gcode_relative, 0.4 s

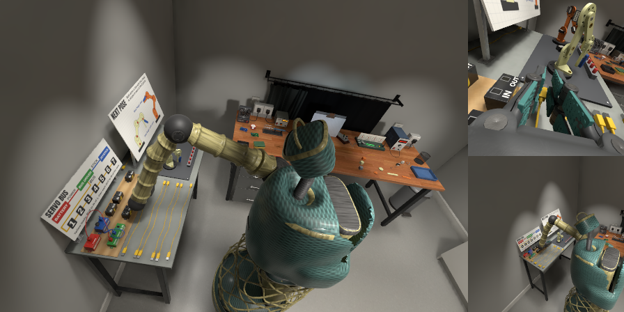R 726 -334 64, -6 -96 -28, -100 6 0, 13. Base. Camera 402 508 1140, -10 -71 -70, -99 -1 15

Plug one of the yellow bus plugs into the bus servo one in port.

G91 G1 X-3.0 Y58.5 Z85.2 A19.6 B-1.3 C-0.5 S0.1
